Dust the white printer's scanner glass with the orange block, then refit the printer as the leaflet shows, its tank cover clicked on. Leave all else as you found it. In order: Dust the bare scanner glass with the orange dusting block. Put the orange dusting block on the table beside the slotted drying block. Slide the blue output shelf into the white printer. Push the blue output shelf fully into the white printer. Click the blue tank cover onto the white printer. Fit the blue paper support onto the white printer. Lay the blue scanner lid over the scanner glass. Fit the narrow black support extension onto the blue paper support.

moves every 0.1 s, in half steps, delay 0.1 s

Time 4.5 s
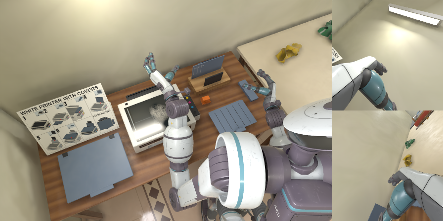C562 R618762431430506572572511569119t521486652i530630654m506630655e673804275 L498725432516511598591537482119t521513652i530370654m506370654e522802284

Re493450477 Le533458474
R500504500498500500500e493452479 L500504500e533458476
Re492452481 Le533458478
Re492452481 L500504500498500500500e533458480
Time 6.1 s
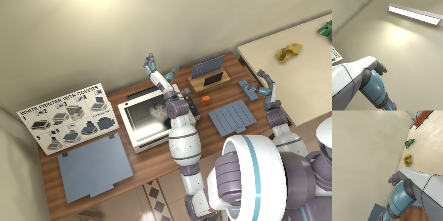C562 R618762430430506571572512569119t521486652i530630654m506630655e669780266 L498726432516511598591537481119t521513652i530370654m506370654e538781273

B497501504
B489505516
B478509532
B467513547
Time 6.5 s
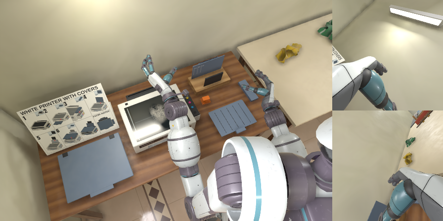C562 R613762429428506569569512571119t521486652i530630654m506630655e668780265 L493726428513511599592537484119t521514652i530370654m506370654e538781271

B458516559
B451518568
B448519573
B448518574
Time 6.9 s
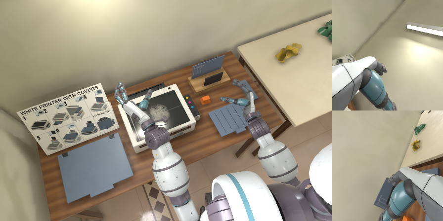C562 R579761409417506556556512582119t521486652i530630654m506630655e663780260 L461726387495511599593536500119t521513652i530370654m506370654e533781244

B450518572
B454516565
B461514555
B471511542
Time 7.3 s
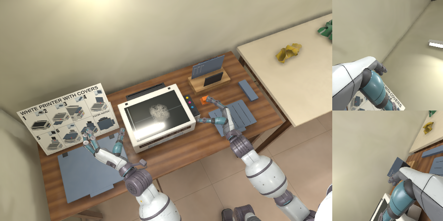C562 R546761380408506539539512591119t521486652i530630654m506630655e657780251 L435725335476511597591536519119t521513652i530370654m506370654e534781209

B482507526
B493503511
hold
hold
